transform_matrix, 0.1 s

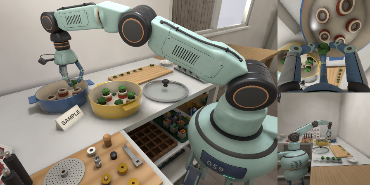R 140 -659 115, 0 0 -100, -78 -63 0, 35, tips 0 -26 146, 22 12 146, -23 12 146. Base. Camera 481 -28 395, -71 -52 -48, -57 82 -4
matrix: 0.628 -0.778 -0.005 0.140 -0.778 -0.628 0.002 -0.659 -0.005 0.002 -1.000 0.115; gripper: 0.035; thumb: 0.000 -0.026 0.146; index: 0.022 0.012 0.146; middle: -0.023 0.012 0.146
base: 0.000 0.000 0.000

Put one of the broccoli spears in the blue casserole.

matrix: 0.628 -0.778 0.001 0.145 -0.778 -0.628 -0.003 -0.663 0.003 0.001 -1.000 0.114; gripper: 0.021; thumb: 0.000 -0.022 0.145; index: 0.016 0.009 0.144; middle: -0.017 0.009 0.144
